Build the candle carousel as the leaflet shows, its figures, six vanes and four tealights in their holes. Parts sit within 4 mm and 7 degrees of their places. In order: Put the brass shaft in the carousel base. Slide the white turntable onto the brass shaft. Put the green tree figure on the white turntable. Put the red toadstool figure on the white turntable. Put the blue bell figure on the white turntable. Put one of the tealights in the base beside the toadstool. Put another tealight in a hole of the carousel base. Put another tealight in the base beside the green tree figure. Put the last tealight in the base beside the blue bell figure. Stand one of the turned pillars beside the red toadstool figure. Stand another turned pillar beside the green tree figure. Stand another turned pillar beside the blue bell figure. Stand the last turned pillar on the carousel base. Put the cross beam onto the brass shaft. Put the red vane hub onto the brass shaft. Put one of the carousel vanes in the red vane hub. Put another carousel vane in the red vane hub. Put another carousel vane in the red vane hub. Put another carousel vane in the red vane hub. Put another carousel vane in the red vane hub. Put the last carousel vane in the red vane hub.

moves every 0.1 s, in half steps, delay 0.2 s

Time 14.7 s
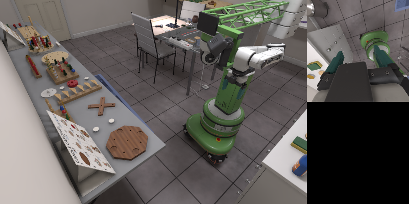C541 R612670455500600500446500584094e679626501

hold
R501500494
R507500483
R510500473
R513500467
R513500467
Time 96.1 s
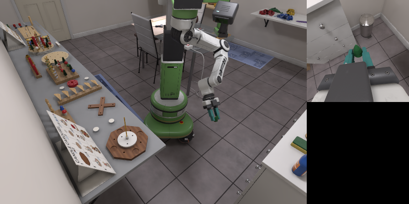C541 R591714442525567430406501467028e619646555

B491463420
R471504493500500498500 B494464426
B495465429
B495470437
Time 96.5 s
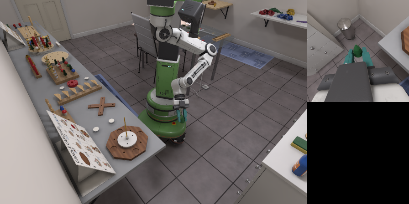C541 R537714439507567426400500490028e589647540

B496473444
B497477450
B498481458
B499484466
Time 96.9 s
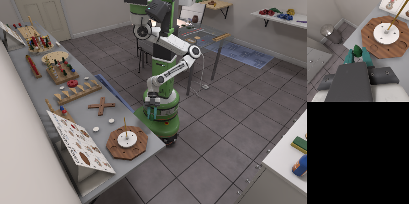C541 R493714445494567426400500508028e561648535

B499488475
B499492484
hold
hold
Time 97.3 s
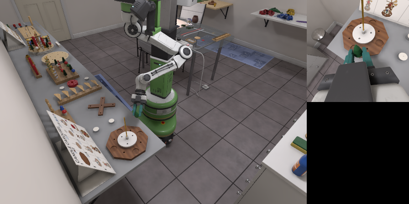C541 R474714451487567427401500517028e547648534

hold
hold
R495504492
R495506484498500500500
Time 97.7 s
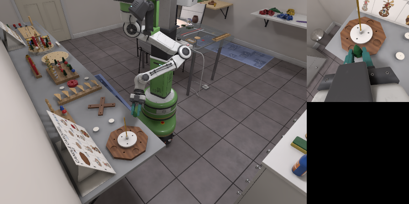C541 R471714451486567427402500519028e545648534

R491510467492500503500
R489514449486500505500
R488522431484502505500
R487526423482502506500
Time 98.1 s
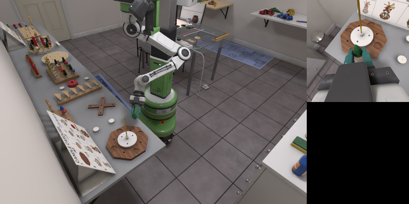C541 R470715446485564425402499518028e544649533

R487532427486500503500
R491534441490500503500
R492534461494500503500
R494532478
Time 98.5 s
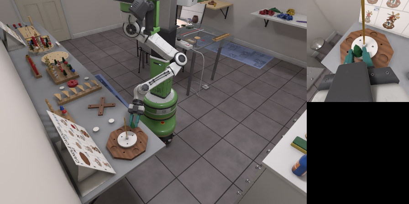C541 R469720431483556419402498519028e539658529

R495526488
R498520496
R498514498
R498510500
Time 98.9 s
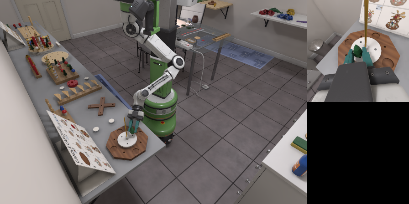C541 R468726427482554418402497519028e535662526

R496508500
hold
hold
hold
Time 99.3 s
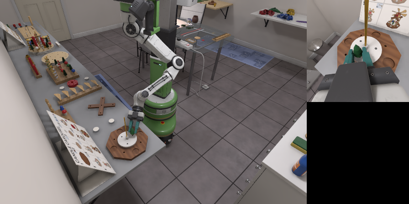C541 R468727427482554418402497519028e534663527

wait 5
R494504499
R492506499
hold
hold
hold
R498504500
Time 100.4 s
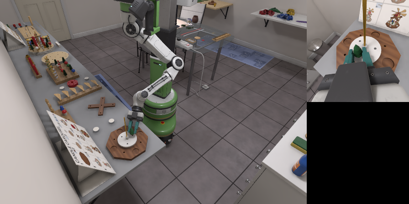C541 R467728427482554418402497519028e534664527

R498506500
R498510502498500500500
R496512502
R496514500
R498516500
R498516500
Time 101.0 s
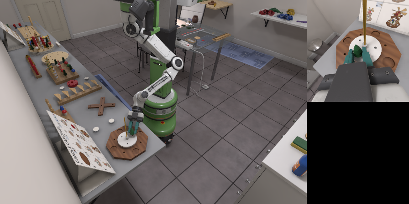C541 R467729427482553417402497519028e533665528

R498514500
R498512500
R498510500
hold
